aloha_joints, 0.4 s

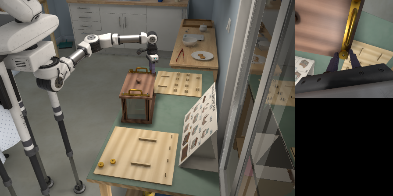R joints -79 103 95 64 76 91 -16, 677 467 218, 0 0 -100, -52 85 0, 32. Torso joints 650. Base. Camera 966 -986 965, -18 82 -55, 98 21 -1
[-1.383, 1.793, 1.659, 1.124, 1.330, 1.592, -0.278, 0.29, 0.650, 0.000, 0.000, 0.000]

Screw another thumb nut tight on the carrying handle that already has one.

[-1.384, 1.827, 1.710, 1.128, 1.275, 1.557, -1.152, 0.29, 0.650, 0.000, 0.000, 0.000]
